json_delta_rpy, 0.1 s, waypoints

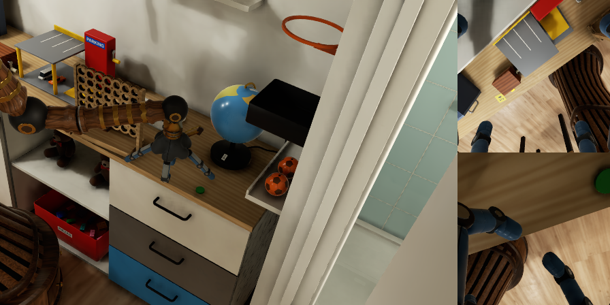R 685 -184 850, 5 12 -99, -39 -91 -13, 43, tips 0 -33 163, 145 0 158, 0 30 162, -145 0 158. L 362 486 1407, 10 1 -99, 77 -63 7, 195, tips 0 110 179, 110 0 179, 0 -110 179, -110 0 179. Camera 381 -1335 1895, 32 72 -61, 95 -28 17

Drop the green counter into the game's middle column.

{"right": {"position": {"x": 24.6, "y": -14.0, "z": -1.4}, "rotation": {"roll": 0.1, "pitch": -1.0, "yaw": -0.7}, "grip": 0.19, "thumb": {"thumb_x": 0.0, "thumb_y": 1.4, "thumb_z": -0.6}, "index": {"index_x": -2.4, "index_y": 0.0, "index_z": 2.2}, "middle": {"middle_x": 0.0, "middle_y": -2.3, "middle_z": -1.3}, "ring": {"ring_x": 2.4, "ring_y": 0.0, "ring_z": 2.2}}, "left": {"position": {"x": 0.4, "y": -0.7, "z": 0.1}}}
